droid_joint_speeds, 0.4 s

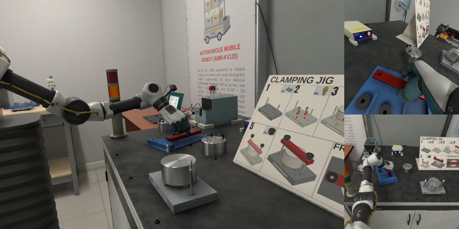R joints 50 -6 48 -40 -75 93, 687 -265 16, 34 6 -94, 18 -98 0, 12, tips 15 27 124, 15 65 126, 7 44 63, -10 41 57, -22 41 51. Torso joints 362. Base. Camera 221 -1089 282, 44 88 -19, 89 -46 -6

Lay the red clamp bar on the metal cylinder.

[-0.33, 0.35, 0.96, 0.65, -0.17, -0.92, 1.00, -0.002, -0.006, 0.003, -0.003, 0.006, 0.004, 0.000, 0.000, 0.000, 0.001, 0.004, -0.002, 0.000, 0.000, 0.000, 0.000, 0.000, 0.000, 0.000]
